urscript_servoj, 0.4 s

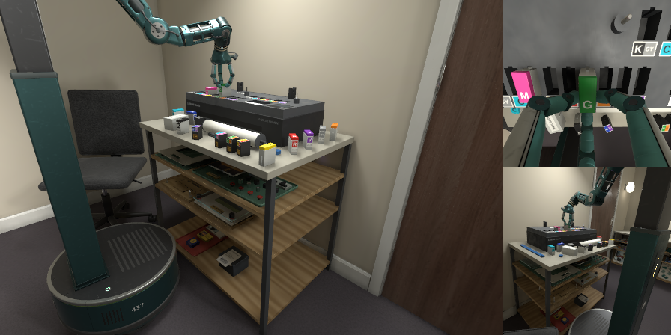R joints 14 31 72 40 -92 105, 573 -46 986, 3 0 -100, -40 -92 -1, 22, tips 0 -19 152, 18 10 152, -16 9 152. Torso joints 829. Base. Camera -142 -1149 1107, 58 71 -38, 78 -63 2
servoj([0.2366, 0.5450, 1.2577, 0.6925, -1.6138, 1.8293])
rq_move(216)
set_thumb([0.000, -0.019, 0.152])
set_index([0.018, 0.010, 0.152])
set_middle([-0.016, 0.009, 0.152])
set_torso([0.829])
set_base([0.000, 0.000, 0.0000])

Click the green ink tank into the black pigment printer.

servoj([0.2353, 0.5517, 1.2098, 0.6891, -1.5866, 1.8082])
rq_move(242)
set_thumb([0.000, -0.004, 0.144])
set_index([0.000, -0.004, 0.141])
set_middle([0.003, -0.002, 0.141])
